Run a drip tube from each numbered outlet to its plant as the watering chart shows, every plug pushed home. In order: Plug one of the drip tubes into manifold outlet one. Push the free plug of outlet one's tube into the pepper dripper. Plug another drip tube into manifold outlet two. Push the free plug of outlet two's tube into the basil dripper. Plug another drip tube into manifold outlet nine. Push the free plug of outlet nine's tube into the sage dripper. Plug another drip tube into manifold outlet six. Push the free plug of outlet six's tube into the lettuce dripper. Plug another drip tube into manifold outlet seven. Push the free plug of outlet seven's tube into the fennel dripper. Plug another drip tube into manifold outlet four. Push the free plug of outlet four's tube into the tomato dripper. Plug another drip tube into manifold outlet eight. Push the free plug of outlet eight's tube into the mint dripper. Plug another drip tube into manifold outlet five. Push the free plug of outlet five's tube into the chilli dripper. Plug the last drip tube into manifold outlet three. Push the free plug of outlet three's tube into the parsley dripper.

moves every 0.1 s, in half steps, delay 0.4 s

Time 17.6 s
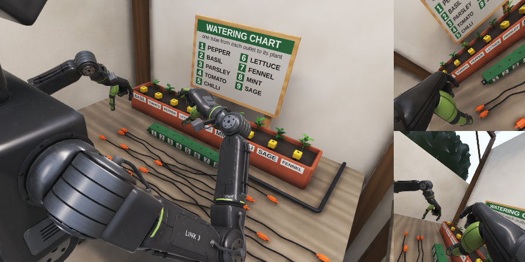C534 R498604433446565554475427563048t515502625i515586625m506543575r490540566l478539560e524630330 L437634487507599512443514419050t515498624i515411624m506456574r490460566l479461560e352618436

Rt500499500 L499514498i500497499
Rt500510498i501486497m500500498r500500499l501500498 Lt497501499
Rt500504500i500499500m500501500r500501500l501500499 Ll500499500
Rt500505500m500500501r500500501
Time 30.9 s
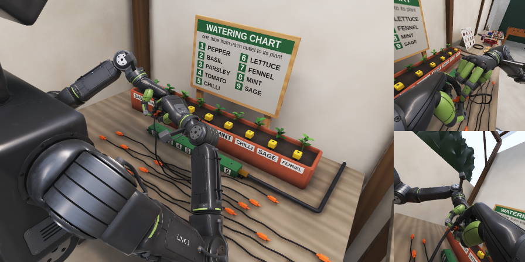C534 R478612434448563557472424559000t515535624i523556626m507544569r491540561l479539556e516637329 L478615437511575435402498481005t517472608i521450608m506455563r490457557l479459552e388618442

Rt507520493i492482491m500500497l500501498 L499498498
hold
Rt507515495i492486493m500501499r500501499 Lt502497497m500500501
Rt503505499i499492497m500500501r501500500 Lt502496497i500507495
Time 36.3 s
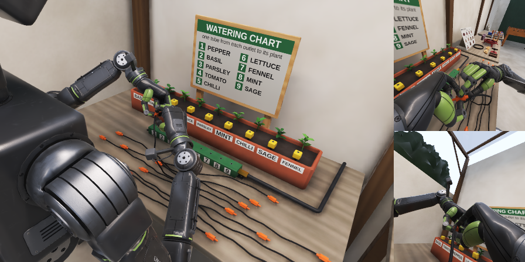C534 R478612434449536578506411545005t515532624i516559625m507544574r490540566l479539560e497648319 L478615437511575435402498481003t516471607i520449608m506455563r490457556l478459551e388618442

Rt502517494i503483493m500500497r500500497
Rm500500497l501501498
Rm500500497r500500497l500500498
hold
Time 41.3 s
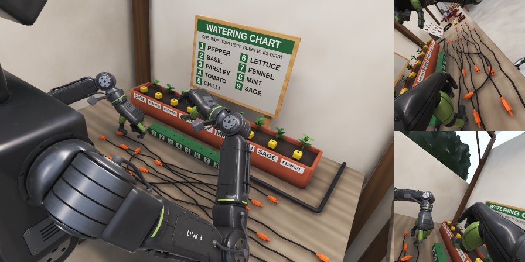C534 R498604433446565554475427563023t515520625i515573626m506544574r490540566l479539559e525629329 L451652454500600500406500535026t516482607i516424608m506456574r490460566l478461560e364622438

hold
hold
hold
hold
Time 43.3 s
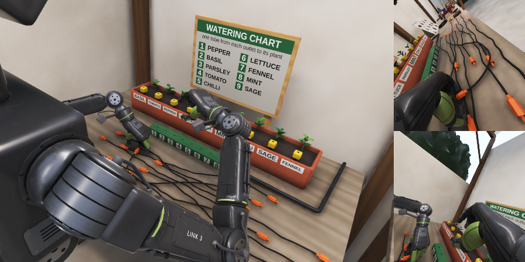C534 R498604433446565554475427563023t515520625i515573626m506544574r490540566l479539559e525629329 L456666454499600501408499538017t516481607i518440608m506456574r490460566l478461560e369627435

Lt500497499i500501499
Lt501494499i501503498m500500498r500500498l501500498
Lt501491498i501505496m500500497r500500497l501500497
Lt501492498i501506496m500500497
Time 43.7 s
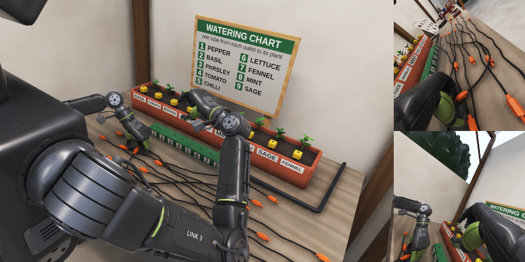C534 R498604433446565554475427563023t515520625i515573626m506544574r490540566l479539559e525629329 L456667454499600501408499538014t516481607i519446608m506456574r490460566l478461560e369627435

Lt501493498i501506497m500500497r500500497l501500497
Lt500494499i501507498m500500497r500500497
Lm500500497l501499498
Lt500496498m500500497r500500497l500500498
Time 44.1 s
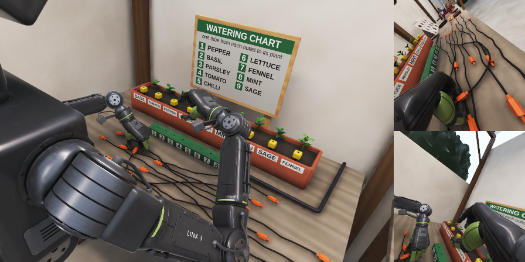C534 R498604433446565554475427563023t515520625i515573626m506544574r490540566l479539559e525629329 L456667454499600501408499538006t517474606i519449606m507456572r490460564l479461557e369627435

Li502509495m500500497l500500498
hold
Lm500500497r500499498l500499498
hold
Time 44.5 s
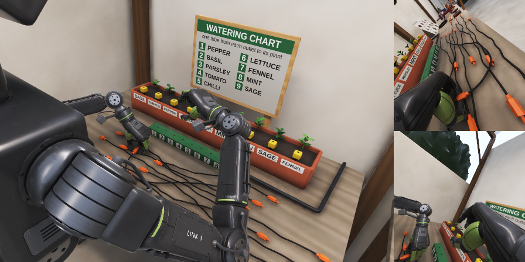C534 R498604433446565554475427563023t515520625i515573626m506544574r490540566l479539559e525629329 L456667454499600501408499538003t517471607i519448608m507456568r490460561l479460555e369627435

hold
Lm500499498r500499499l500499499
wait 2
L499492498r499499499l500499499
L499482498500498500500
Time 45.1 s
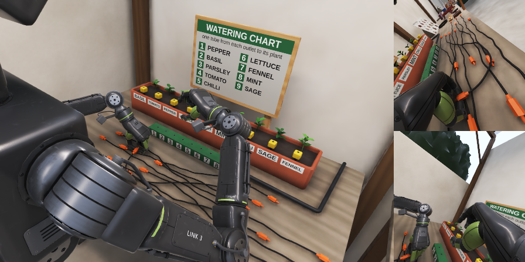C534 R498604433446565554475427563023t515520625i515573626m506544574r490540566l479539559e525629329 L456666454499600501408499538004t517471607i519448608m507455563r490459557l478459551e369627435

L502466499494496500500
L504452499487492501500
L509438495481484501500
L512428491475480503500
L515422490472478505500
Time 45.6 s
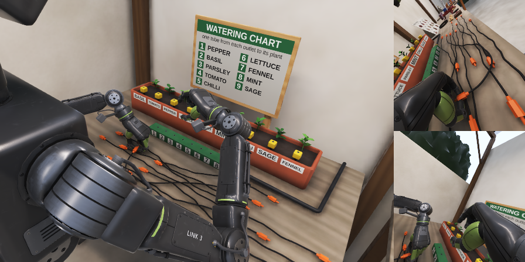C534 R498604433446565554474427563023t515520625i515573626m506544574r490540566l479539559e525629329 L456663454499600499407499537004t517471607i519448608m507455563r490458556l478458551e369626436

L520424486469478503500
L527428481469478503500
L534432476469476503500
L537436473469476503500
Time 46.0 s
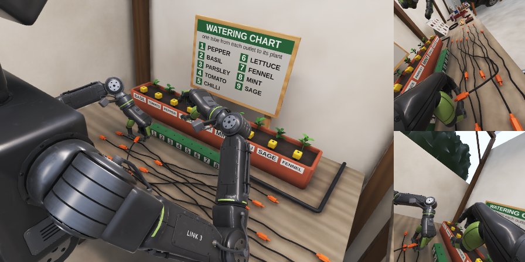C534 R498604433446565554475427563023t515520625i515573626m506544574r490540566l479539559e525629329 L459648452499598482403503523004t517471607i519448608m507455563r490458556l478458551e372623439

R494498496 L538436470469478503500
R483500494 L539438468471478503500
R469502491 L539438468471476503500
R454504488 L534444472474478504500
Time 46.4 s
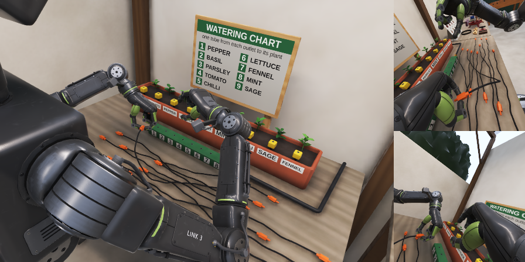C534 R498604433446565554475427563023t515520625i515573626m506544574r490540566l479539559e525629329 L466633447502591459400504504004t517471607i519448608m507455563r490458556l478458551e379620441

R448508488 L529452476475482503500
R454508492 L519468484484488502500
R466506494 L509482490492494501500
R480502497 L502490495
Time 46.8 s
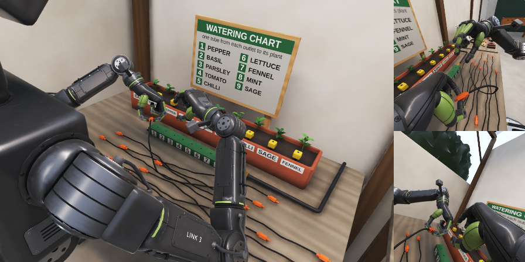C534 R492605432446565554474427563023t515520625i515573626m506544574r490540566l479539559e524630328 L475620440508581441401501487004t517471607i519448608m507455563r490458556l478458551e386619442

R489500498 L499496498499498498500
hold
L499498498500500500500
hold
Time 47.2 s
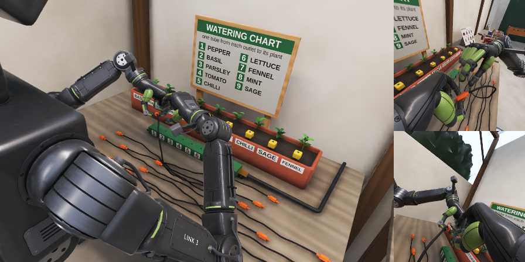C534 R484607431446565554475427563023t515520625i515573626m506544574r490540566l479539559e522633327 L478615437511575435402498481004t517471607i519448608m507455563r490458556l478458551e389619442

L499498498
hold
hold
hold
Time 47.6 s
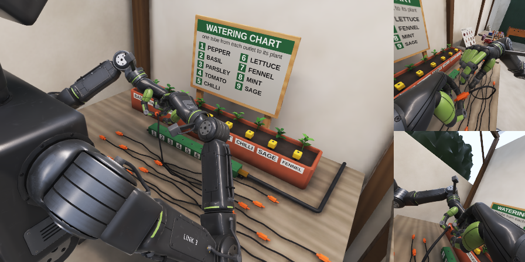C534 R484607431446565554475427563023t515520625i515573626m506544574r490540566l479539559e522633327 L478615437512575435402498481004t517471607i519448608m507455563r490458556l478458551e389619442

R489502500505498496500t500506500i500494500
R477506502509494490500
R472508506512490487500t500506500i500493500
R476510509513490484500t500502499i500497499
R484508508514492486500t501507498i501492498m500500499r500500499l500500499
R491506505511492489500t500502500i500499500m501500500r499500500l500500501
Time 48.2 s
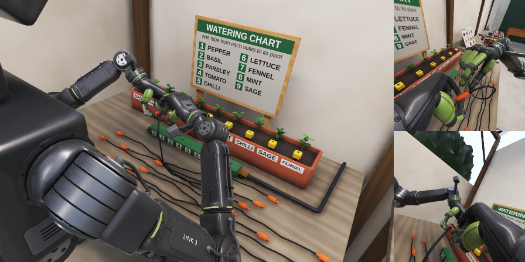C534 R482608431447565555471425560017t515524625i515569626m506544574r490540566l479539559e521633328 L478615437512575435402498481004t517471607i519448608m507455563r490458556l478458551e389619442

Rt501506499i501493499m500500499r500500499l500500499
R497498499501498497500t501511497i502489496m500500497r500500497l500500498
Rt500499500i500502500m499500500r500500501l501500500
Rt499496501i498507501m500500501r500500501l500500501
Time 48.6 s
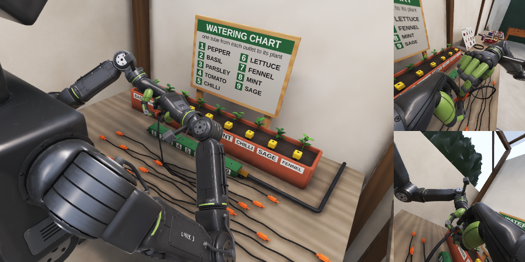C534 R478610434450565557459424550008t515530623i516563625m506543574r490540566l479539559e519634331 L478615437512575435402498481004t517471607i519448608m507455563r490458556l478458551e389619442

Rt499495502i498509502 Lt499497498i502509494r500499500
Ri499504501m500500501
Ri500501501
Rt500501500
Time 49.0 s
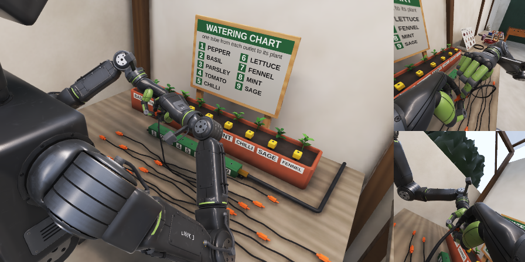C534 R478610434450565557458424550007t515531623i516562625m506543573r490540565l479539559e519634331 L478615437512575435402498481004t517471607i519448608m507455563r490458556l478458551e389619442

Ri500499500
Rt500507500i500494500
Ri500493500
hold
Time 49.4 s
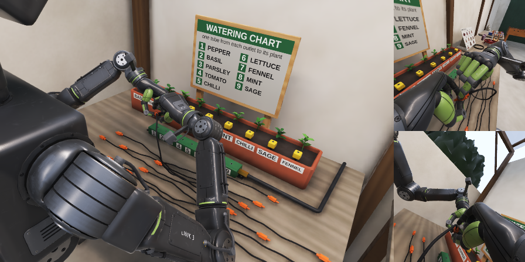C534 R478610434450565557458424550012t515528625i515566626m506544574r490540566l478539559e519634331 L478615437512575435402498481004t515471607i519448608m507455563r490457556l478458551e389619442

Rt500501500i501493500
Rt500500499i501493499
Rt500503499i500496499
Rt501512497i501491497m500500499r500500499l501500499 Lt502497497
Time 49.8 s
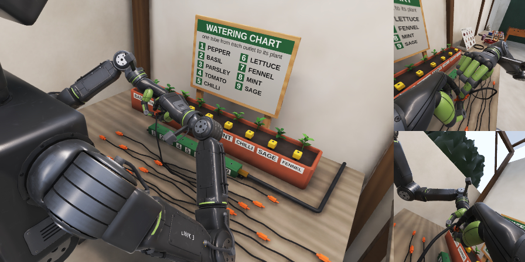C534 R478610434450565557458424550004t515533625i515560626m506543574r490540566l478539560e519634331 L478615437512575435402498481004t515471607i519449607m507455563r490457556l478458551e389619442

Rt502520494i503485494m500500497r500500497l501500497
Rt503524491i504480491
Rt503522492m500500497r500500497
Ri502479491m500500497r500500497l501501497
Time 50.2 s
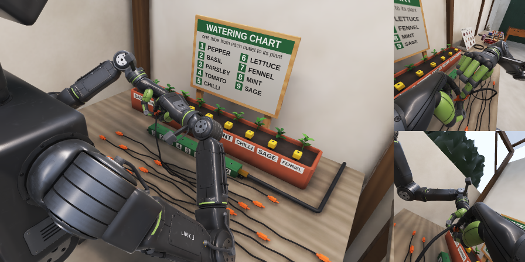C534 R478610434450565557458424550002t515533625i516557626m506544574r490540566l478539559e519634331 L478615437512575435402498481004t515471607i519449607m507455563r490457556l478458551e389619442

Rm500500497
Rt503522492m500500497r500500497
Rt505522492m500500497r500501497l500500498
hold
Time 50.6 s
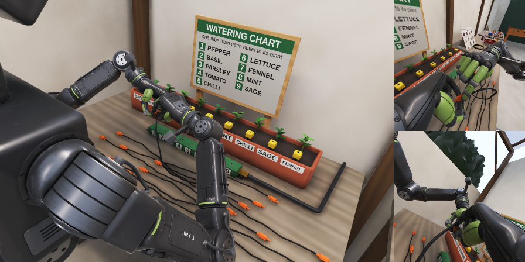C534 R478610434450565557458424550000t515535624i522556626m506544570r490540562l479539556e519634331 L478615437512575435402499481004t516472608i520450606m507455563r490457556l478458551e388619442

Rm500500497r500501497l500500498
hold
Rm500500497r500501498l500501499 Lt501497498i501505498
Lt500499499i500502499
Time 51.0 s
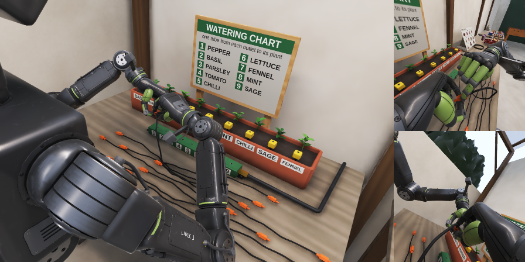C534 R478610434450565557458424550000t514535624i518557626m506544567r490541559l479540553e519634331 L478615437512575435402498481004t516471608i519449606m507455563r490457556l478458551e389619442

Lt500501500i500499500
Rt506522492m500501499r499501499l500501499 Lt500504501i500497500
Lt500506500i499494500m500500501
Lt498517502i497475499m500501505r500500503l500501501
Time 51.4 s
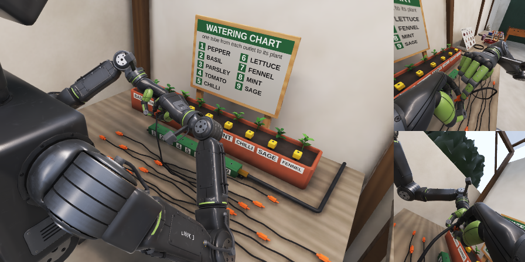C534 R478610434450565557458424550000t515535624i518557626m506544564r490542557l479541552e519634331 L478615437512575435402498481004t516472608i519449607m507455563r490457556l478458551e389619442

Lt499513501i497477500m500502507r500501504l501502505
Lt499505498i498484500m500502508r500504505l500502504
Lt501496497m499500506r500502506l501502506
Lm499499504r500500504
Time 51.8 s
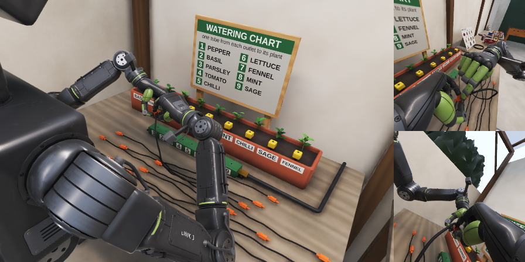C534 R478610434450565557458424550001t516535625i518557626m506545563r490542556l478542551e519634331 L478615437512575435402498481016t516479609i518440607m507455564r490457557l478458551e389619442

L499502503t501497499m500499503r500499503l501501504
L497506510r500500502
L493508520m500500501
L485500534
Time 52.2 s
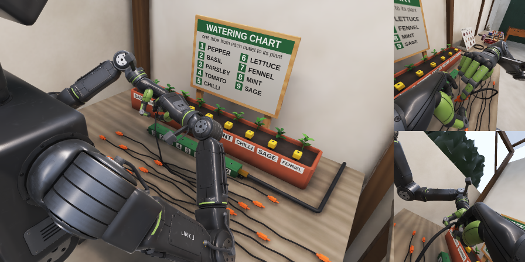C534 R478610434450565557458424550001t517535625i518557626m506545563r490542556l478542551e519634331 L478615437512575435402498481027t515483607i516424607m506457573r490460563l479461557e389619442

L475492546r500500501
R498500501498502501500 L456488553503496501500
R494500507496504501500 L436488557505494502500
R486502520490506502500 L419494555506494504500
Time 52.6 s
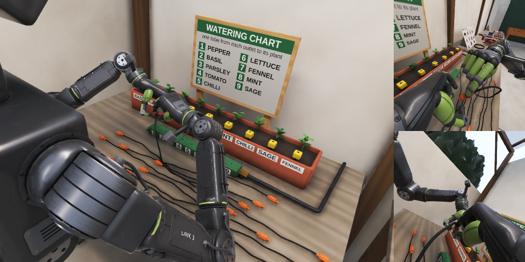C534 R478610434450565557458424550001t517535625i518557626m506545563r490542556l478542551e519634331 L477617442512575435402498481026t516482607i516424607m506456574r490460565l479461559e388618443

R481508533482512503500 L410502555506494504500
R477514545474518504500 L405506554506494504500
R474514553469520503500 L405504554508492505500
R472514556469520503500 L407504553508492505500
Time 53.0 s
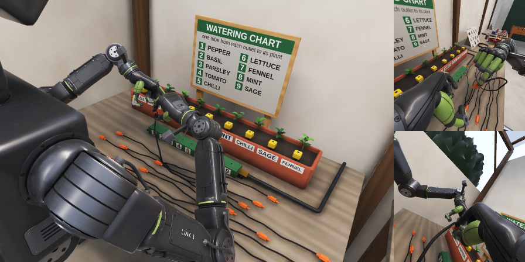C534 R477611436451567556460426554001t517535625i518557626m506545563r490542556l478542551e519633333 L464615454513577438403497477026t516482607i516424607m506456574r490460566l479461559e379615445

R471514557470520505500 L409504553506494504500
R471514557468522506500e482472565 L409504553506494504500
R474516555467522504500e497456563 L409504553507492506500
R481516555469522503500e494454562 L410504550507492506500
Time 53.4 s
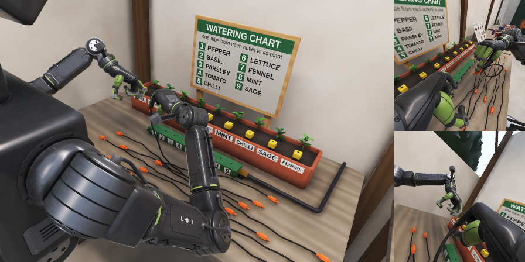C534 R472615447456577547471439574001t517535625i518557626m506545563r490542556l478542551e516630344 L443617467514581443404496471026t516482607i516424607m506456574r490460566l479461559e364612444

R487516554470522505500e477460563 L415502546506494504500
R498518556470522505500 L433502537505496502500
R511520556469520503500t501522492r500501500 L454502526505496502500
R519522555467520504500 L478500511
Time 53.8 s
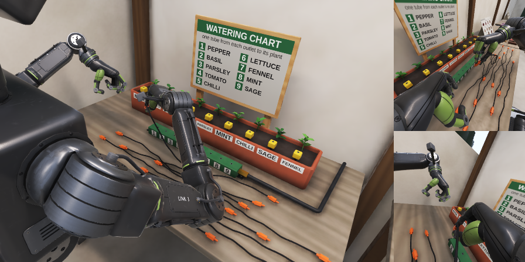C534 R466620460460585533486458590001t517535625i518557626m506545563r490542556l478542551e514623358 L423618479514584448406494466026t516482607i516424607m506456574r490460566l479461559e353608443

R524522555468522506500e475442557 L494496500
R524522555470520505500e479426556
R524524551474520504500e475422553
R520528541477516502500e465432544
